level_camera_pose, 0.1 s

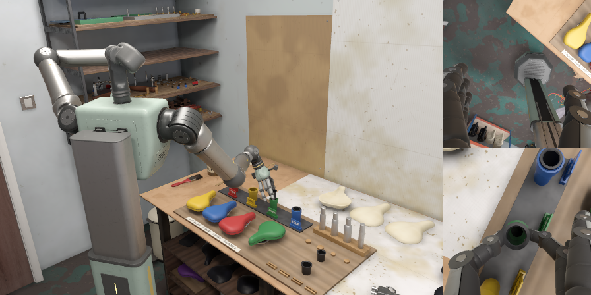R 215 935 1736, 43 88 -19, -35 -3 -94, 22, tips 0 -22 144, 23 85 143, 0 18 146, -23 78 145. L -517 522 1824, 0 100 0, 96 0 -29, 126, tips 0 76 145, 23 -74 147, 0 -74 147, -23 -74 147. Base. Camera 1059, -2 36 93, 100 5 0
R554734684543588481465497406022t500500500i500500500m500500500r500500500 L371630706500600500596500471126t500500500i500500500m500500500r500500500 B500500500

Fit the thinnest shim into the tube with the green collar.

R554735684543588481465497406007t500526488i500505497m500462479
